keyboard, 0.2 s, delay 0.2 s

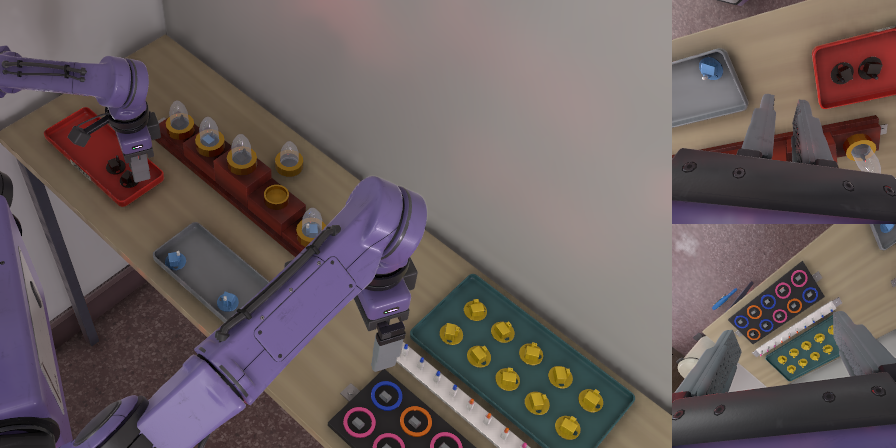R 80 907 533, 0 100 0, -34 0 94, 94. L -297 1178 1001, 0 100 1, -37 -1 93, 21. Base. Camera 1323, 4 80 60, 100 -5 0

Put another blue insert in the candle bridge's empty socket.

L> d20 f21 s30 e2
